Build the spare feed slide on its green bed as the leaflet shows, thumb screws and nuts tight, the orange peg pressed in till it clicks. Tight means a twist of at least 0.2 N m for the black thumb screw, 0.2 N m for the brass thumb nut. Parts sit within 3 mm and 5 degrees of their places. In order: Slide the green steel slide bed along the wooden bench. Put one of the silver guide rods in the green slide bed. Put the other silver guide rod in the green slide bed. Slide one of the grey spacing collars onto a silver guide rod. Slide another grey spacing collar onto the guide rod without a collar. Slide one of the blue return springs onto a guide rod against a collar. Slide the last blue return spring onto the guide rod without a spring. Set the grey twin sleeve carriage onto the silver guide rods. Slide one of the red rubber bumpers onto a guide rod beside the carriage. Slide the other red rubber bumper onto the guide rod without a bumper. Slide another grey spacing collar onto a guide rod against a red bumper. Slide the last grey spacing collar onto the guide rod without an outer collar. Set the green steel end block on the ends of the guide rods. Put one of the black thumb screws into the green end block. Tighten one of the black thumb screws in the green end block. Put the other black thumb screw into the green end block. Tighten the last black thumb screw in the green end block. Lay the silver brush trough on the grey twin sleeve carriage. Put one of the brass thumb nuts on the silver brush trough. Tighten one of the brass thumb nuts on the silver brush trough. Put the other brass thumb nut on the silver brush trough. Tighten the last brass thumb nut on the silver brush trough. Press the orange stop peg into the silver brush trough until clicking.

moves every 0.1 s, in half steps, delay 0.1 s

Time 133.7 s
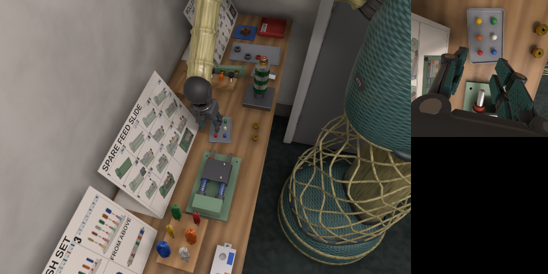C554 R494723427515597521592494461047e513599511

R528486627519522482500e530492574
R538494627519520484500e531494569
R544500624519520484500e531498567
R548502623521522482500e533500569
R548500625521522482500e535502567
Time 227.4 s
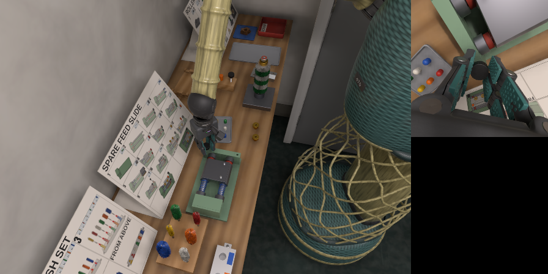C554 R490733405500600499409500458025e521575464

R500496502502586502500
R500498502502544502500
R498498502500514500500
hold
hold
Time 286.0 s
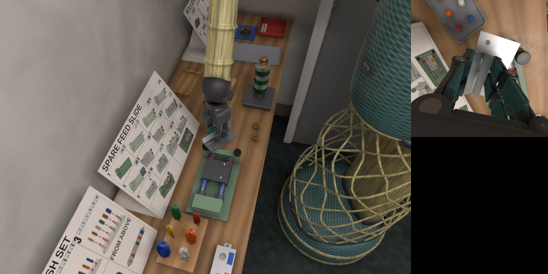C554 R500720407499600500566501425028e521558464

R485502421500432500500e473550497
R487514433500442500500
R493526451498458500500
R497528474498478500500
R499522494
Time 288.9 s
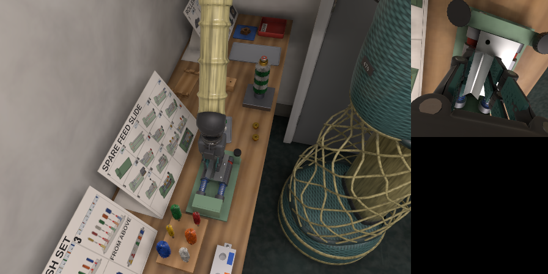C554 R496732387499600499597500475028e513578458

hold
hold
hold
hold
R502484500
R505466503500500500510
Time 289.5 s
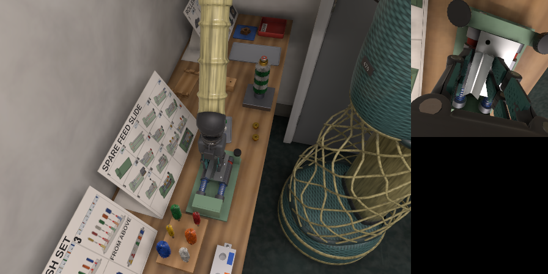C554 R496732387499600499597500475036e513578458

R521454526
R545450555
R564460578e527434546
R575474594
R578488599
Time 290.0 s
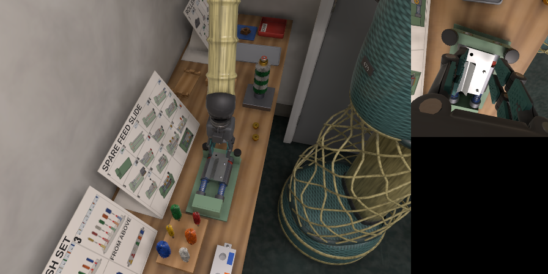C554 R505721398499600499597501475046e518564465

R580498599e531450512
R582508599e529458492
R577518595
R564534578502500498500e503500473
R550548558e464546535
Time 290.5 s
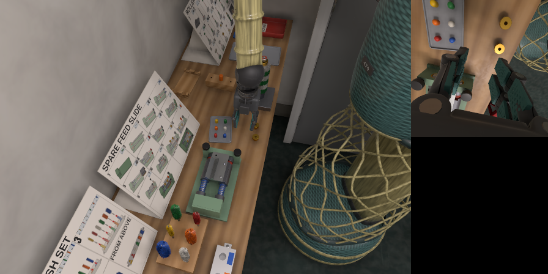C554 R527721425499600499597501476046e527549463

R540556551
R533552547
R529540535
R517520515
R506506501500500500500
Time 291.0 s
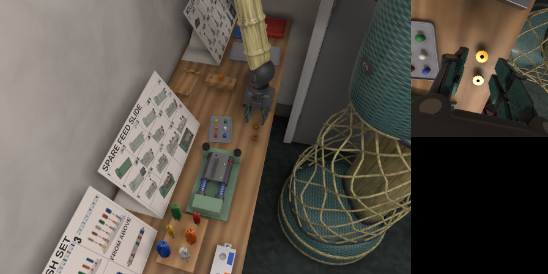C554 R538734439500600499597500475046e516566480

hold
hold
hold
hold
R500524500
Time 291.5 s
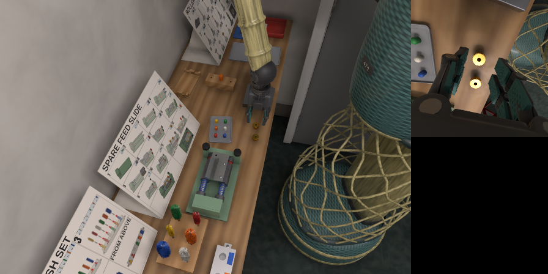C554 R538735439500600499597500475046e516567481

R498550500
R496550501
R500536500
R502518498
R502506498
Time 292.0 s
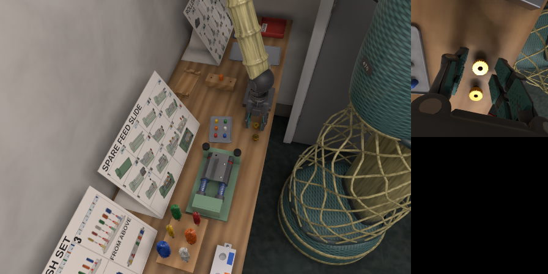C554 R538745439500600499597500475046e511579484

hold
R500502500
R502500500500500500460
R502498500500500502460
R500498500500500502460e502496489
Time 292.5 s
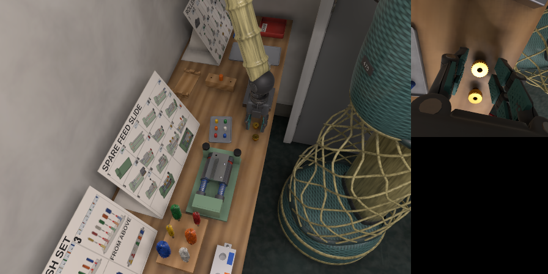C554 R538746439500600499597500475041e510580484

R500500500e501496486
Re501500494
Re500500500
Re500500500
Re500500500
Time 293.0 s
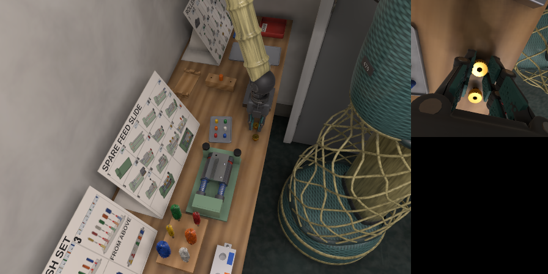C554 R538746439499600499597501475022e510580483

Re500500500
Re500500500
Re500500500
R500498500
R500484500
R499466496500502500500
R490440478502516500500
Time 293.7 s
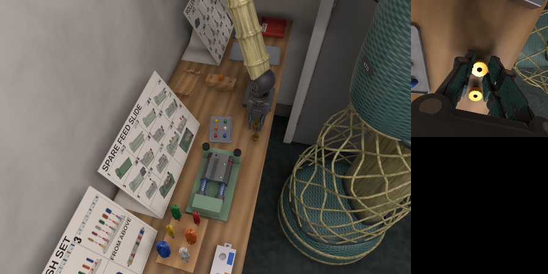C554 R538744439499600499597501475022e511578483

R475420456502534500500
R466410439500546498500
R462412428500554498500
R453432415500562500500e534448467
R448460406500568500500e508490478
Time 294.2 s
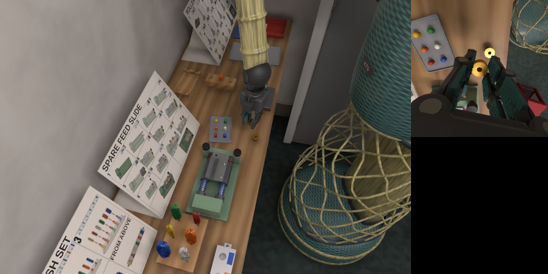C554 R530722424499600500580500440022e523555472

R442484399498570500500e494514469
R441496395498570500500e491524451
R443498395498568500500e493524440
R443498395498568502500e494524436
R442500397498570502500
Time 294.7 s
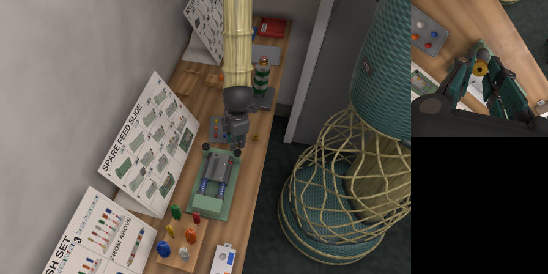C554 R514718396500600500525500403022e523557461

R445504403498566500500
R457512423498552502500
R472522446500534502500
R487526474498516502500
R495522495e494516491
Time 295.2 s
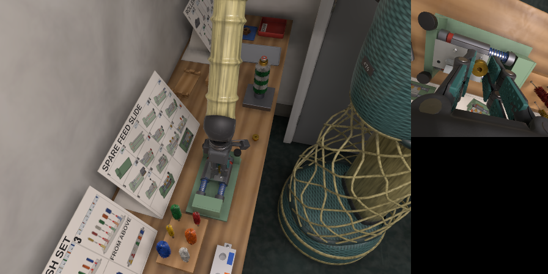C554 R503721374500600500477500403022e522565443

R499512504500500500500e494510501
Re498502502
R502500500500500500500
hold
hold
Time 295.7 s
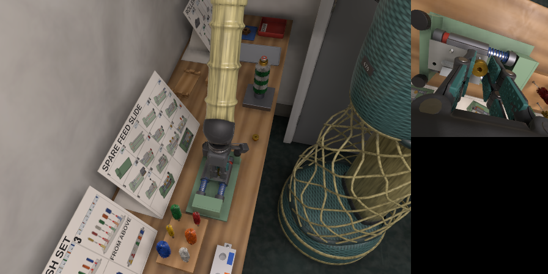C554 R502724374500600499476499403022e521568442

R500502502
R500504500
R502506500
R502510500
R502510500
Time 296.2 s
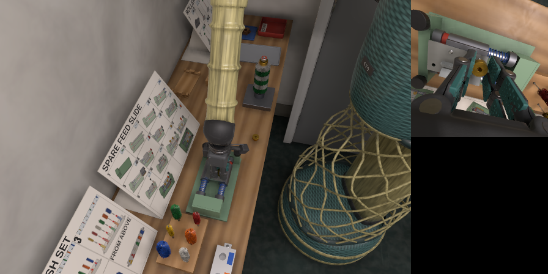C554 R502725374500600499476499403022e521568441

R502510498
R502510498
R502510500
R500500500
hold
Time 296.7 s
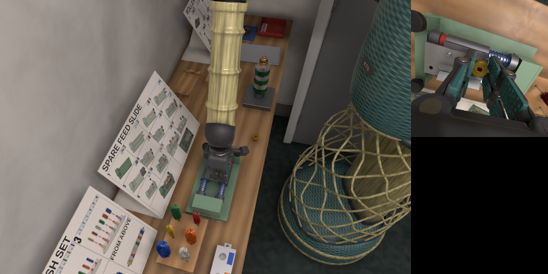C554 R503727374500600500476500403022e521570439

hold
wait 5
R500502500
R500504500
R500506500
R500504500
